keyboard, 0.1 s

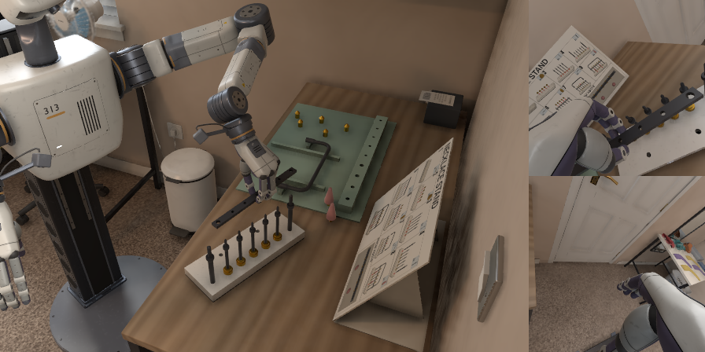R -436 656 547, -1 100 0, 39 0 -92, 96, tips 15 -12 123, 21 106 124, 4 106 125, -13 107 122, -28 104 102. L -21 737 856, 0 100 1, -73 -1 69, 13, tips 15 -32 124, 24 -60 126, 7 -60 125, -10 -42 56, -22 -41 51. Base. Camera 897, 0 62 78, 100 1 0

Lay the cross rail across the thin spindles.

L> a2 r6 s18 e1 x13
